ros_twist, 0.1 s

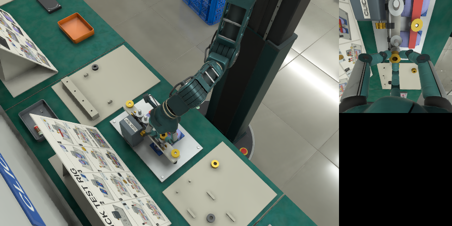R 431 67 131, 1 -2 -100, -87 49 -2, 21, tips 0 -20 152, 16 9 152, -16 9 152. Base. Camera 732 405 1051, -35 -37 -86, -76 65 3

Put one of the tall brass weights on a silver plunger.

twist: {linear: {x: 0.000, y: 0.000, z: 0.000}, angular: {x: 0.00, y: 0.00, z: 0.00}}
gripper: {position: 0.006}
thumb: {thumb_x: 0.000, thumb_y: 0.000, thumb_z: 0.000}
index: {index_x: 0.000, index_y: 0.000, index_z: 0.000}
middle: {middle_x: 0.000, middle_y: 0.000, middle_z: 0.000}
cmd_vel: {linear: {x: 0.000, y: 0.000}, angular: {z: 0.00}}
